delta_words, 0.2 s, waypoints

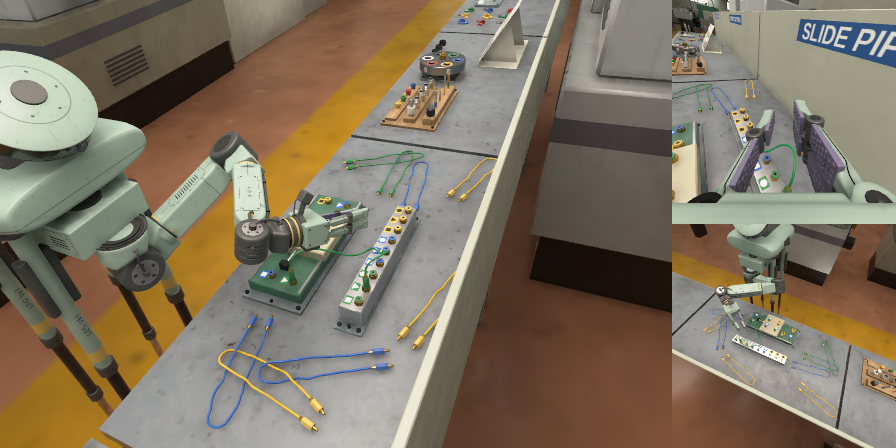R -14 629 796, 84 21 50, 54 -16 -83, 24. Base. Camera 893, -6 63 77, 100 9 0

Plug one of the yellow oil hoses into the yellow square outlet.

R right 4 up 1 near 5 tipnear 6 cw 1 tipleft 7 B500500500
